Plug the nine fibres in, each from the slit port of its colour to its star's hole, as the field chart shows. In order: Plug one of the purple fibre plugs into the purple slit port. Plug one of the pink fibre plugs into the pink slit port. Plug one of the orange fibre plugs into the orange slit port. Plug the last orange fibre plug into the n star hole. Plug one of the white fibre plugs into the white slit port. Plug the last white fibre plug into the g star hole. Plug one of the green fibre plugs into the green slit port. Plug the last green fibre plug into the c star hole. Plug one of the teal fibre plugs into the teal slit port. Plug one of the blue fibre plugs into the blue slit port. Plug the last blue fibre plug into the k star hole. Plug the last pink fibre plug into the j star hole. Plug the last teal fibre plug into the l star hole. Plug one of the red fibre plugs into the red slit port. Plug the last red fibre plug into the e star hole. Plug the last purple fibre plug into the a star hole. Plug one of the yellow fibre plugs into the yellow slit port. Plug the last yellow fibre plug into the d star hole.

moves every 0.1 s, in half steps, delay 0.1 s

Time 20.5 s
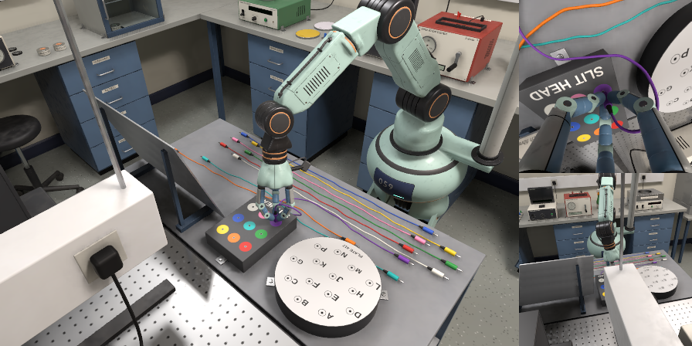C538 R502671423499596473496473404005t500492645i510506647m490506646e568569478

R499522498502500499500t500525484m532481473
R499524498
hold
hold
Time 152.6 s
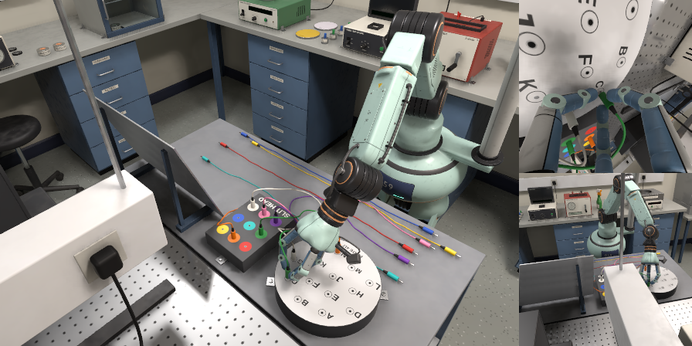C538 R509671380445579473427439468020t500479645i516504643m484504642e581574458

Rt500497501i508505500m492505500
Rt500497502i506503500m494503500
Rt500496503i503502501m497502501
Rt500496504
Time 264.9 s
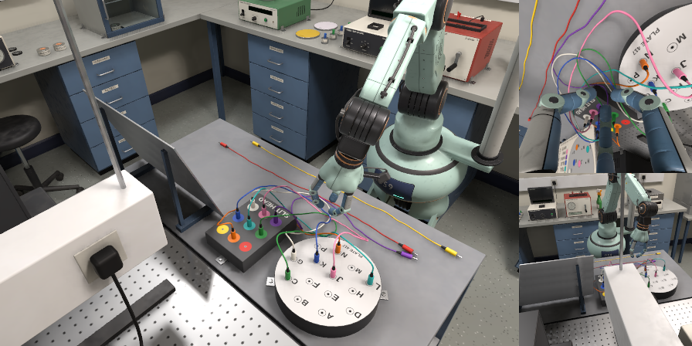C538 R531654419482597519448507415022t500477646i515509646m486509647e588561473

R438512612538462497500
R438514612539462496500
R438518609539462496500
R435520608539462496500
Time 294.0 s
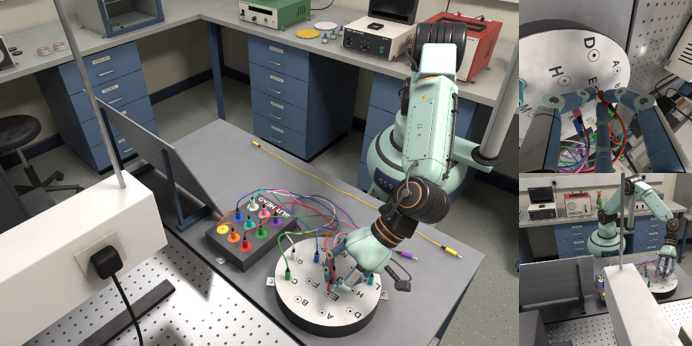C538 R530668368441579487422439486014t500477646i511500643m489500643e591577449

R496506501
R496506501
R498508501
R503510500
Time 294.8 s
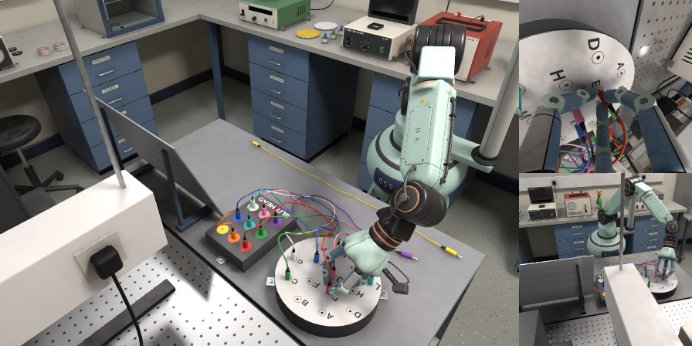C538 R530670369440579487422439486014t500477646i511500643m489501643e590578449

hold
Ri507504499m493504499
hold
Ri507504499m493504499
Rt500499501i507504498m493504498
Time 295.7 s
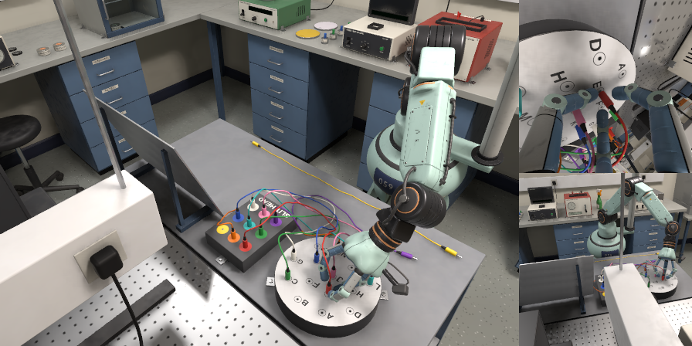C538 R530671369441579487422439486030t500479647i523507642m477508642e590578449

Rt500494502
Rt500492502
Rt500491501
Rt500491501
R500504500502500496500t500499500i500506504m500506504
R494502499506500478500t500500501
R489498498511502460500m501504503
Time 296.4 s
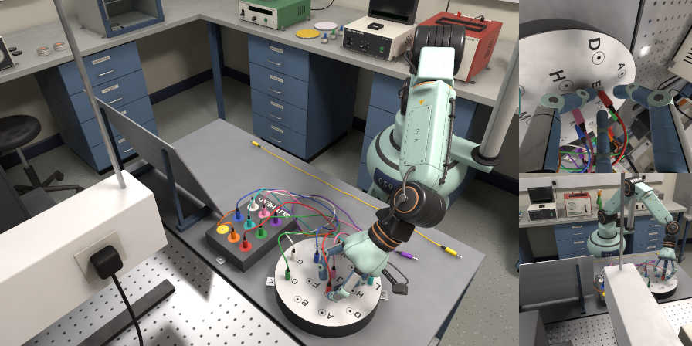C538 R530671369443581488420442485033t500478646i523510644m476511645e589579448

R488494497511500450500i497500501m503500501
R489494495509498451500m504498500
R494494495505498469500t500501500i499500500m501500500
Rt500505499i497498499m504498499
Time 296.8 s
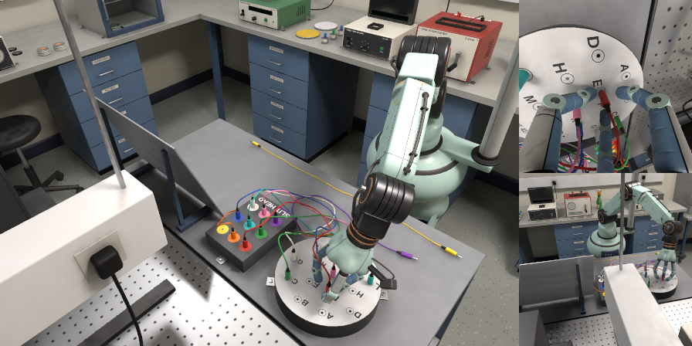C538 R528670368473596495406472482032t500477647i521512646m479512646e581586446

Rt500500499i498499500m501499500
Rt500499500
hold
Rt500504500i497498500m504498500
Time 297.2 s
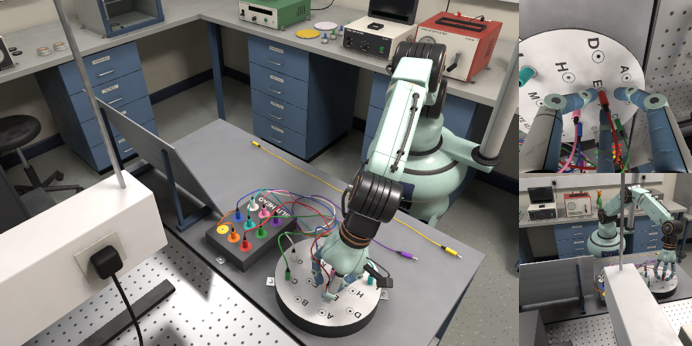C538 R528670368475597495405474482029t500478646i519511646m480511646e581586446

R501500502
Rt500505500i496498500m504498500
Rt500504500i496498500m504498500
R500500500502500499500t500504500m504498500
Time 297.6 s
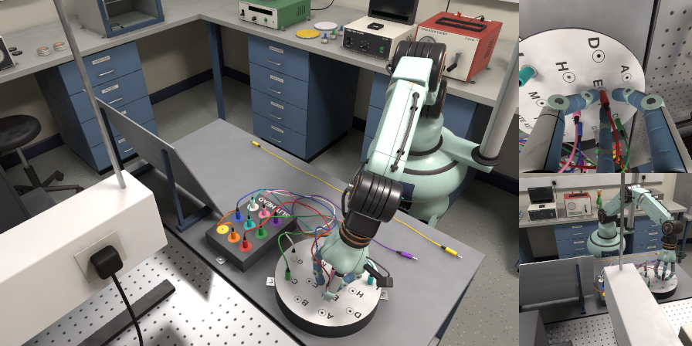C538 R528670368475597495405474482019t500483646i516509646m484509646e581586446

Rt500504500i496498500m504498500
Rt500504500i496498500m504498500
R500500500t500499500m504498500
Ri496498500m504498500
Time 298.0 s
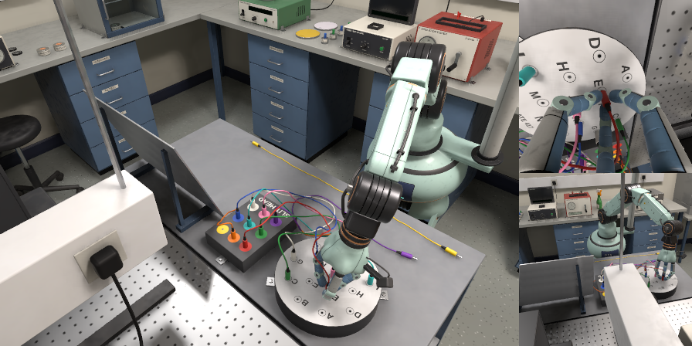C538 R529670369475597495405475482011t500486647i512507646m489507647e581586446

Ri496498500m504497500
Rt500506498i494497497m506497497
Rt500517492i482490487m518490487
Rt500526485i472484476m529484475
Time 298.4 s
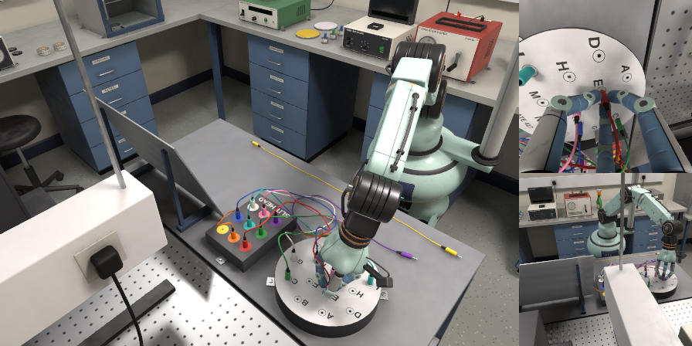C538 R528670369475597495405475482007t500487646i510506646m491505646e581586446

Rt500527483i470482473m531482472
Rm530483473
Ri471482475
hold
hold
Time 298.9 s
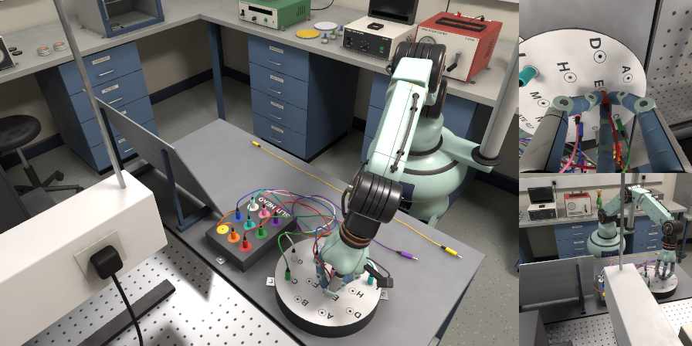C538 R529670369475597496405475482005t500488646i509506645m492505645e581586446

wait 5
R499504498
R499508498
R498514501
R498520501
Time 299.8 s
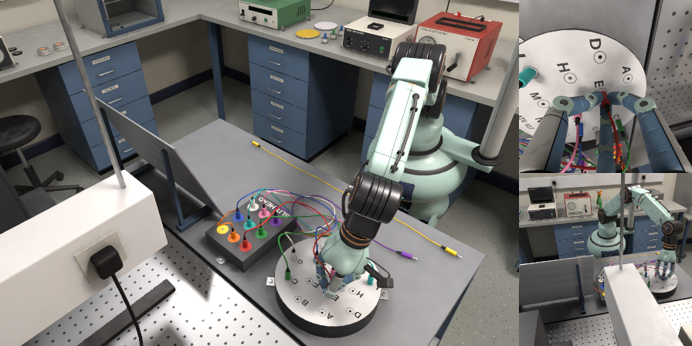C538 R529671369475597495405475482005t500488645i509506645m492505645e581586446

R497520500
R497522500
hold
hold
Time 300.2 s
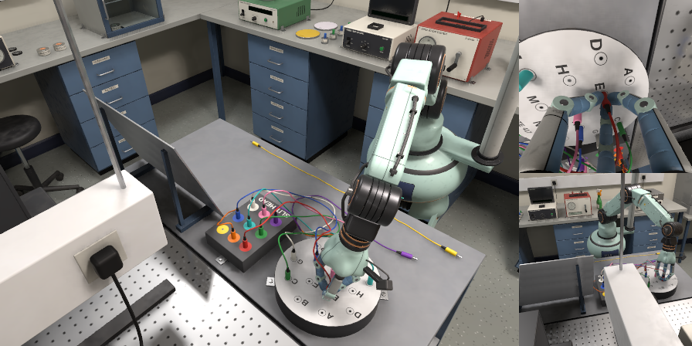C538 R529672369475597495405475482005t500489645i508507645m493506645e581587446

R499510498
R499506498
R497504500
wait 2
Rt500494499i502501498m498501498
Rt500491497i507504499m493504499
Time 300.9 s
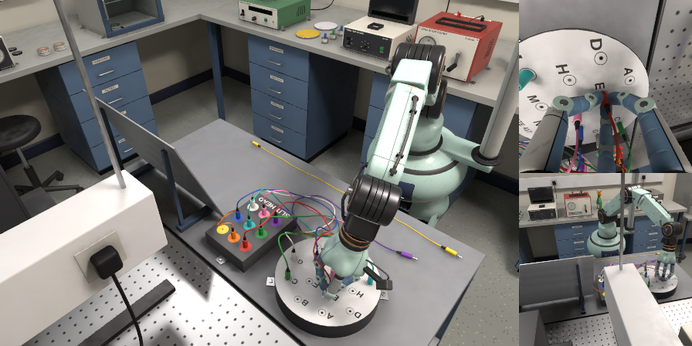C538 R529672369475597495405475482005t500488645i509507645m492506645e581587446

Rt500491497
Rt500489498i507505499m493505499
Rt500495502i504502501m494503501
Rt500498504i501500502m498501502
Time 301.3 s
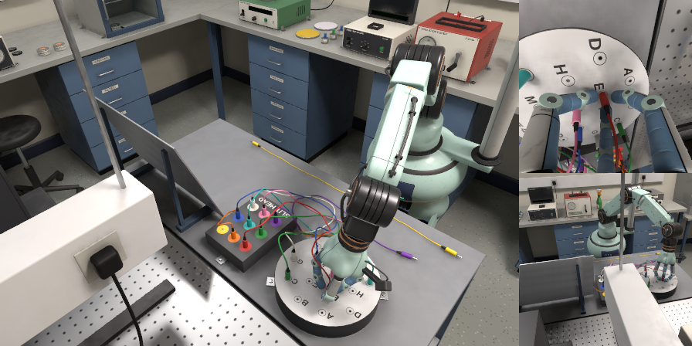C538 R528673368475597495405475482024t500477642i515511644m485510644e581587446

Rt500501504i499498503m500499503
Rt500502504
R500504500t500503504
Rt500503503i499499500m501499500
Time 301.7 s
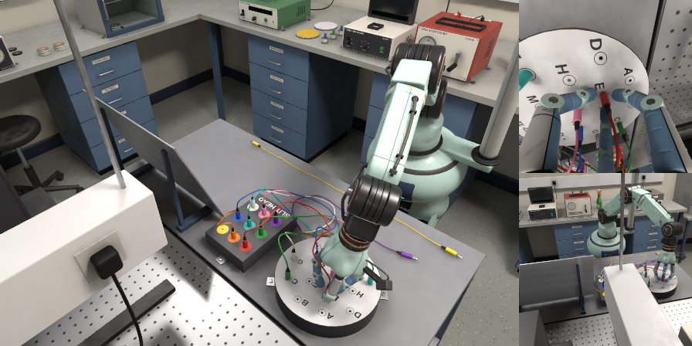C538 R529672369475597495405475482023t500478646i516510647m484510646e581587446

Rt500501502
Rt500497500
R497502500t500493498
R500484500t500491497
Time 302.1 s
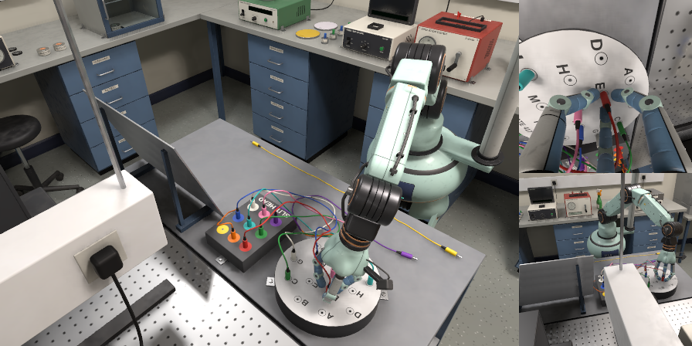C538 R529672369475597495405475482021t500480647i515509647m485509646e581587446

R504458502t500491497
R511430509498504494500t500498499
R520418520497508485500t500502501
R532428541495514469500t500504502
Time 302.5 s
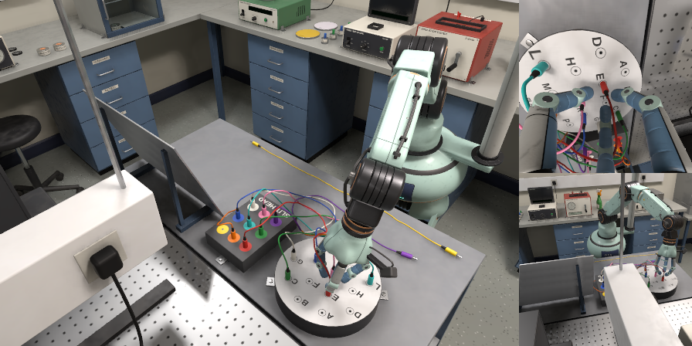C538 R531659371480598494403479485025t500474645i515509647m485509646e582581450

R545454559493520456500t500504501
R549476568493524449500
R550494570493524449500t500501500
R549506568493524449500
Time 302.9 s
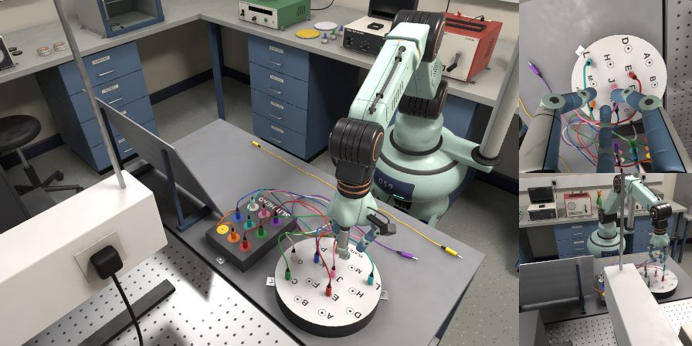C538 R542653384512599489401512500023t500477646i515509647m485509646e581572461

R548512566493524449500
R544520564493524449500
R542524566491524447500
R540532565491524447500
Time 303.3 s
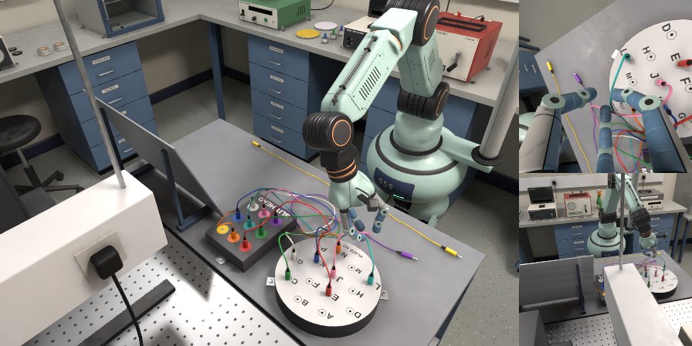C538 R553657397544587478413547515023t500477646i515509647m485509646e579567470

R538542563493524449500
R537556557493524449500
R535566551493522449500
R535566531493520456500
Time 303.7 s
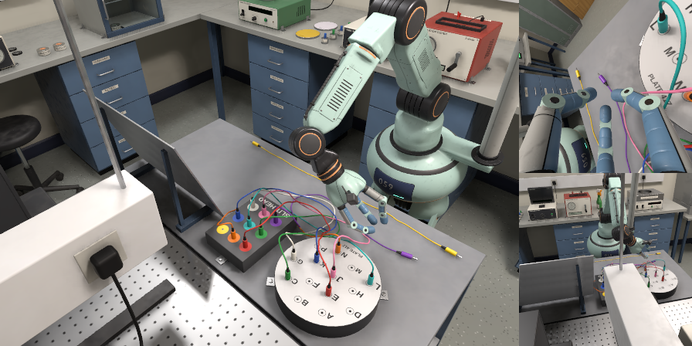C538 R562667409568564463441577524023t500477646i515509647m485509646e571570472

R537562513494516465500
R533550498496510478500
R526538491499504491500
R515520494
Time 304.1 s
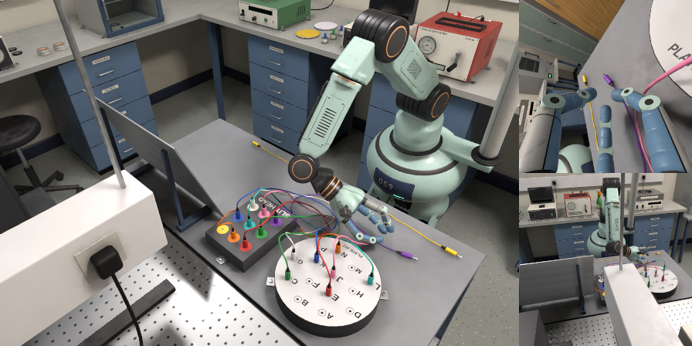C538 R569678410575550456457587525023t500477646i515509647m485509646e564578469

hold
R500500500
hold
R502500499
R513502488
